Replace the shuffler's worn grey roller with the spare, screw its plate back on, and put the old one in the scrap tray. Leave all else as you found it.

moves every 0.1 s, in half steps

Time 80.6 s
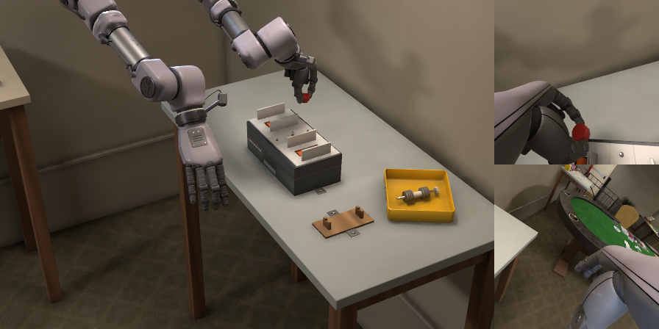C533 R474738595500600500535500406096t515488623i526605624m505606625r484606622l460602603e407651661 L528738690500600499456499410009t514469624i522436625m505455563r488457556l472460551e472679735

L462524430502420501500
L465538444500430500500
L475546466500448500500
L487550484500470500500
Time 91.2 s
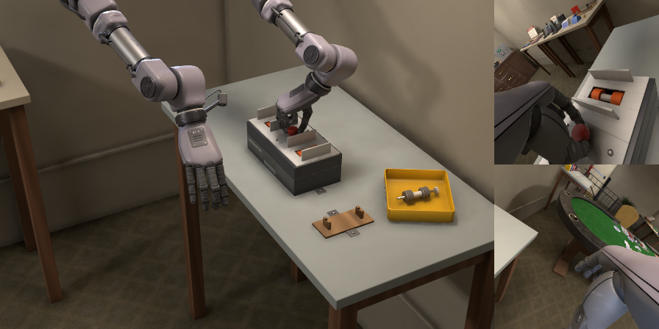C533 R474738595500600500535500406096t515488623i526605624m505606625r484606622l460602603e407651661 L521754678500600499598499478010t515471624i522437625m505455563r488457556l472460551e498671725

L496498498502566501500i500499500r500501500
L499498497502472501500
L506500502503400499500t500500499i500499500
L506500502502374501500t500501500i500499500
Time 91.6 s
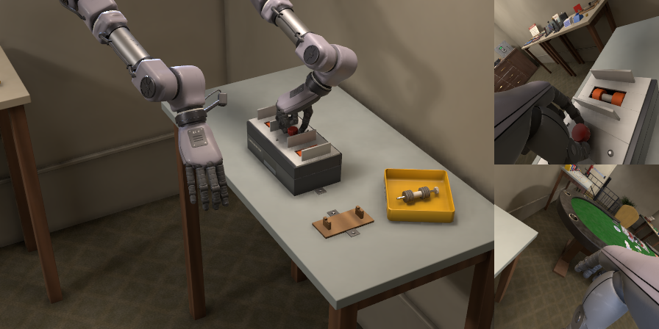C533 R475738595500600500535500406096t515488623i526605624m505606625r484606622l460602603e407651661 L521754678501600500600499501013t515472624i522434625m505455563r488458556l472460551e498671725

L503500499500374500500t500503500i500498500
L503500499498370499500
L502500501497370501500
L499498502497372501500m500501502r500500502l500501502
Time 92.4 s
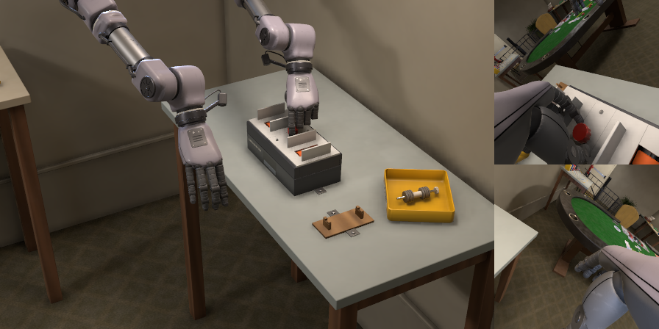C533 R474738595500600500535500406096t515488623i526605624m505606625r484606622l460602603e407651661 L522754678499600501486499599017t515476624i522431625m505457570r489460563l473462557e483676766

L497500501499398497500m500500504l500501503
L497500501499400497500m500500503l500500502
L497500501499402497500l500500501
L498500499499398497500
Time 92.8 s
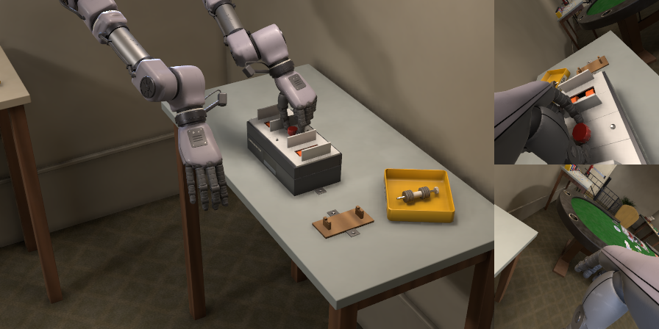C533 R474738595500600500535500406096t515488623i526605624m505606625r484606622l460602603e407651661 L522754679499600500426499568017t515476624i522431625m505457574r489460565l473462559e467679763

L498500499501388498500t500501500
L496500498501378498500r500500501
L498498499501370498500
L496498498502372496500
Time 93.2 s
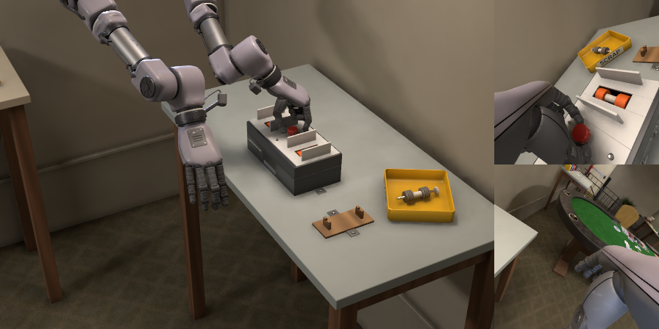C533 R474738595500600500535500406096t515488623i526605624m505606625r484606622l460602603e407651661 L521754679499600499401499489018t515477624i522431625m505457574r489460566l473462559e460680748

L496498498503372499500
L495498496503372499500
L499498497503370499500
L499498497502370501500i500501500
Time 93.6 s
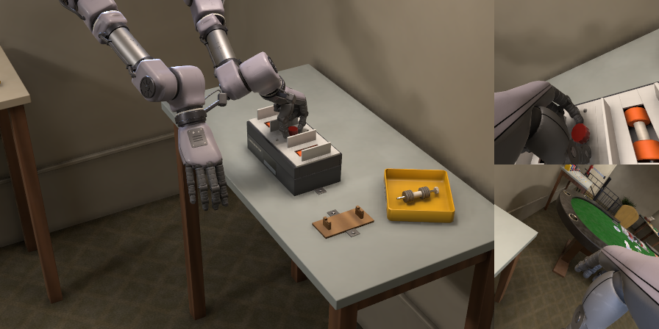C533 R474738595500600500535500406096t515488623i526605624m505606625r484606622l460602603e407651661 L521754679500600499446499416018t515477624i522431625m505457574r489460566l473462559e466678726

L499498497502374501500t500496500i499504500
L499496497504384502500t500493500
L499496497504424502500t500492500i499504500
Lt500498500i499504500
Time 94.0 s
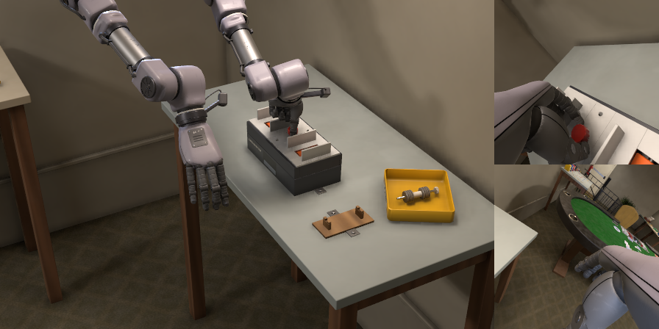C533 R475738595500600500535500406096t515488623i526605624m505606625r484606622l460602603e407651661 L521754678501600500509500400011t514472624i522435626m505457574r489460566l473462559e479672712

Lt501501500i500501500
Lt501494498i499506498m500500499r500499499l500500499
Lt501487497i499511496m500500497r500500497l500500497
Lt501483495i499514495
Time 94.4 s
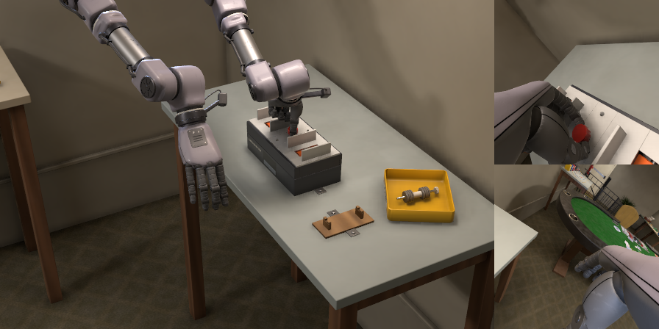C533 R474738595500600500535500406096t515488623i526605624m505606625r484606622l460602603e407651661 L521754678500600500509500400010t515471624i522437625m505457572r489460564l473462557e479671711

Lm500500497r500500497
Li499514495m500500497r500500497l500500498
Lm500500497r500500497l500500498
Lm500500497r500500497l500500498
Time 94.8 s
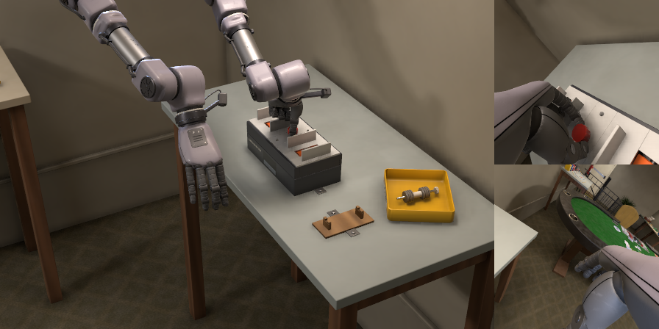C533 R474738595500600500535500406096t515488623i526605624m505606625r484606622l460602603e407651661 L521754678500600500509500400009t514470624i522437625m505457569r489460561l473462555e479671711

Lm500500497r500499497l500499498
hold
L499498502500530500500m500500497r500499497l500499498
L499498502500578500500
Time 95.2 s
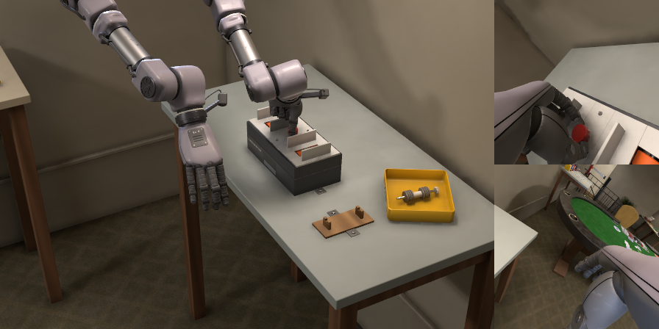C533 R474738595500600500535500406096t515488623i526605624m505606625r484606622l460602603e407651661 L521754678500600500496500400009t513470624i522437625m505456565r488459557l473461553e478672712

L498500504500614500500
L500498504500628500500m500499498r500499499l500499499
L501498503500628500500
L501500503498628499500
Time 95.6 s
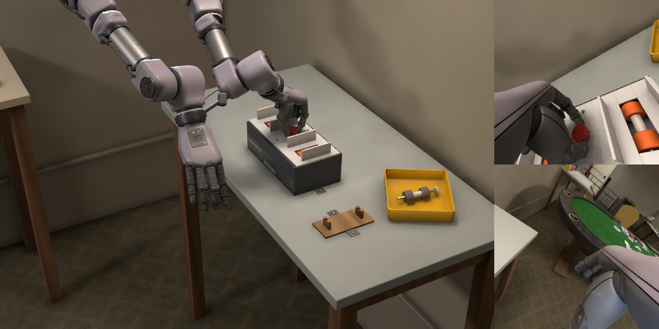C533 R474738595500600500535500406096t515488623i526605624m505606625r484606622l460602603e407651661 L521754679499600501421500439009t514470623i522437625m505456563r488458556l472460551e465678728

L504498502498630499500
L504498502498630499500
L502498501498630499500
L503498499498626499500
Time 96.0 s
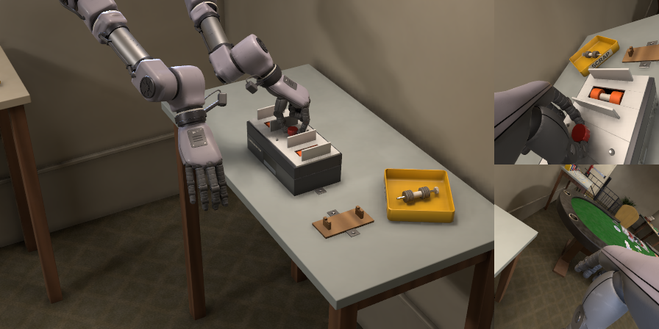C533 R474738595500600500535500406096t515488623i526605624m505606625r484606622l460602603e407651661 L521754679499600501403499525009t514470623i522437625m505455563r488458556l472460551e460680750

L503498499498622499500
L503498499497608501500
L503498499497604501500
L501498498497600501500t504485496r500499500
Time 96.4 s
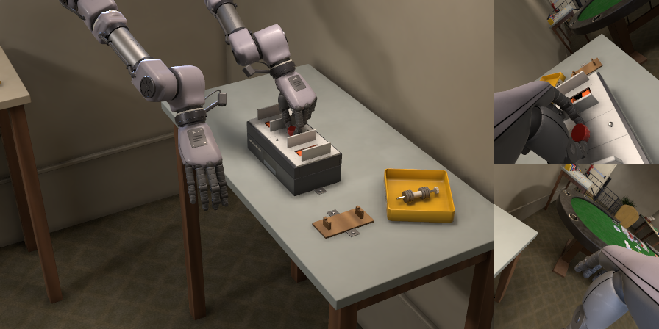C533 R474738595500600500535500406096t515488623i526605624m505606625r484606622l460602603e407651661 L522754678500600501447499584009t513470623i522437625m505455563r488458556l472460551e468679763

L501498498497598501500
L501498498499600502500
L499498497499604502500
L499498497499614502500
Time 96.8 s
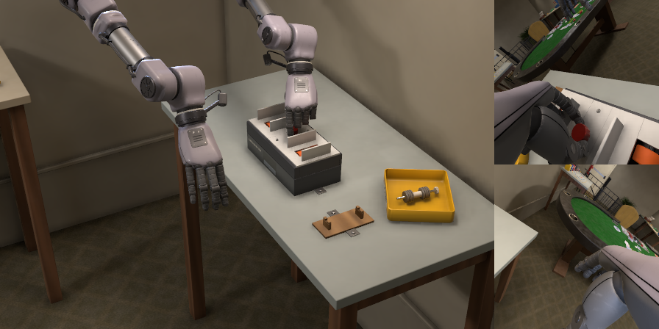C533 R474738595500600500535500406096t515488623i526605624m505606625r484606622l460602603e407651661 L522754678501600501515499599009t514470624i522437625m505455563r488457556l472460551e485676765

L497498497499620502500
L497498497501626503500
L497498497501628503500
L497498497501630503500
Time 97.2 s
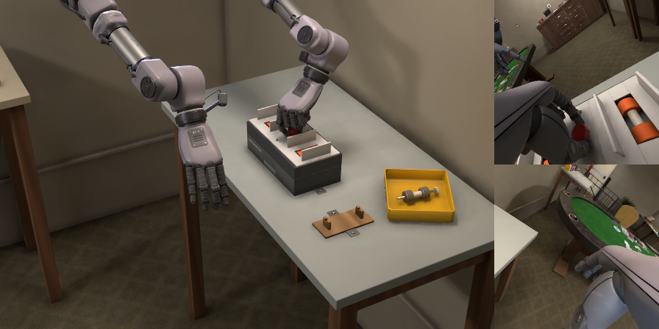C533 R474738595500600500535500406096t515488623i526605624m505606625r484606622l460602603e407651661 L522754678502600500585499552009t514470624i522437625m505455563r488457556l472460551e498674749

L496498498501628503500
L496498500503628503500t502489497i499510497
L496498500504628502500t501497499i500503499
L496498500504604502500t500501500i500499500
